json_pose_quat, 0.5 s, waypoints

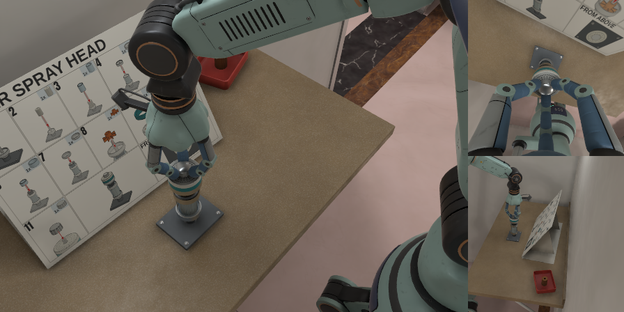R 396 107 169, 0 0 -100, -40 -92 0, 19, tips 0 -17 146, 14 9 147, -15 9 146. Base. Camera 105 475 790, 29 -54 -79, -88 -48 0
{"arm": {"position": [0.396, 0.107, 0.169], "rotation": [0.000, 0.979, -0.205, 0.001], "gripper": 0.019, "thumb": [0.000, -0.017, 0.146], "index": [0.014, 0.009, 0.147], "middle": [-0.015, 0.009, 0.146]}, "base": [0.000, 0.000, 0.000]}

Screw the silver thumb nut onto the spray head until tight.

{"arm": {"position": [0.396, 0.108, 0.169], "rotation": [0.001, 0.852, -0.524, 0.001], "gripper": 0.021, "thumb": [0.000, -0.020, 0.146], "index": [0.016, 0.011, 0.147], "middle": [-0.017, 0.010, 0.146]}}
